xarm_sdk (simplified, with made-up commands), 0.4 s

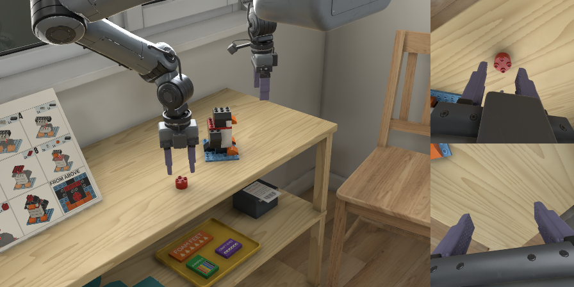R 339 -210 122, 0 0 -100, 76 -65 0, 94. L 260 204 58, 0 0 -100, 61 79 0, 46. Base. Camera -604 937 719, 63 -62 -47, -72 -70 -3
right.set_servo_cartesian([339.1, -209.9, 121.6, 179.9, 0.2, 49.5])
right.set_gripper_position(850)
left.set_servo_cartesian([259.6, 203.8, 57.6, -180.0, 0.1, 142.4])
left.set_gripper_position(420)
base.move(0.0, 0.0, 0.0)

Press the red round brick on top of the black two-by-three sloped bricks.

right.set_servo_cartesian([339.4, -210.0, 121.9, 179.8, 0.2, 49.5])
left.set_servo_cartesian([260.6, 204.0, 46.5, -180.0, 0.3, 142.9])
base.move(0.1, 0.0, 0.0)
